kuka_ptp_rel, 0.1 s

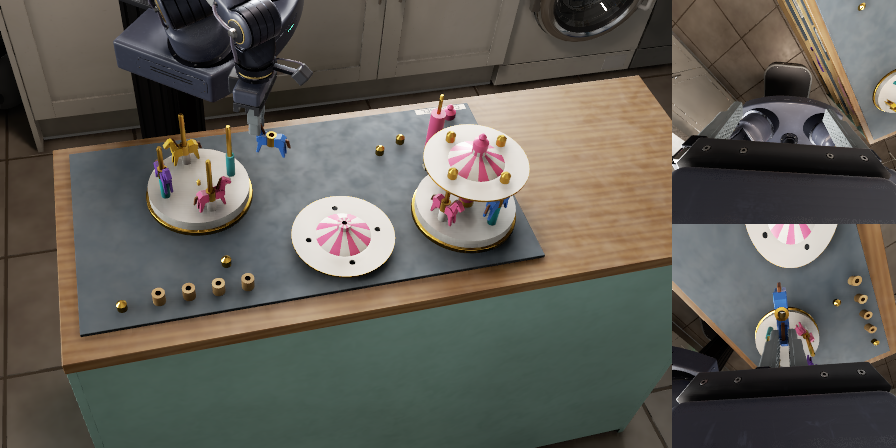R joints 42 7 15 93 -21 71 -33, 370 -457 237, 0 -1 -100, 20 -98 1, 11. L joints -54 9 -7 84 -13 102 46, 304 54 423, 0 0 -100, 0 -100 0, 110. Torso joints 583. Base. Camera 919 -1418 1276, -24 60 -76, 90 42 6

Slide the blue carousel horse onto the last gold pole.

R: PTP_REL {A1 0.13, A2 -4.13, A3 -0.81, A4 4.34, A5 1.10, A6 -0.54, A7 9.99}
R: GRIP(0.0)
L: PTP_REL {A1 0.05, A2 0.05, A3 -0.03, A4 -0.04, A5 0.01, A6 -0.01, A7 -0.07}
